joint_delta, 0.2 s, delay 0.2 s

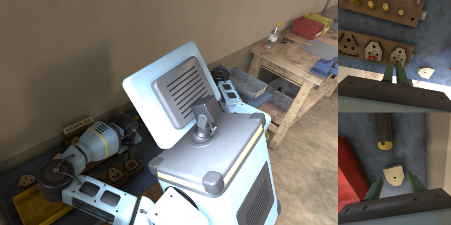R joints 117 52 -94 84 90 -86 -47, 571 -360 42, 0 0 -100, 98 -19 0, 64. L joints 129 26 -96 117 -82 84 -101, 404 66 101, 0 0 -100, -19 -98 0, 10. Torso joints 389. Base. Camera -72 498 973, 40 -61 -68, -79 -61 7

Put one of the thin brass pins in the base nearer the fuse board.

L491504495508483490505490
